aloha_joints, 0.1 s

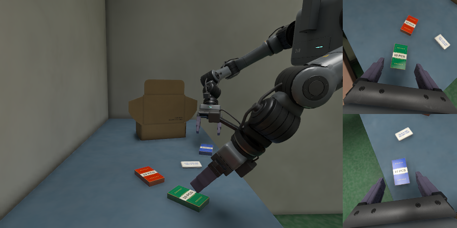R joints 54 32 -78 91 -46 -13 -124, 498 -6 79, 17 57 -80, 96 -29 0, 81. L joints 65 61 -95 67 -27 21 -118, 601 436 82, 47 -42 -77, -65 -76 1, 81. Torso joints 489. Base. Camera 723 914 325, -6 -98 -18, -100 6 3
[1.139, 1.069, -1.664, 1.177, -0.468, 0.358, -2.062, 0.86, 0.934, 0.559, -1.364, 1.582, -0.795, -0.225, -2.164, 0.86, 0.489, 0.000, 0.000, 0.000]

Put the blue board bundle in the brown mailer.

[1.139, 1.068, -1.664, 1.176, -0.469, 0.358, -2.062, 0.86, 0.917, 0.507, -1.384, 1.506, -0.756, -0.223, -2.202, 0.86, 0.489, 0.000, 0.000, 0.000]
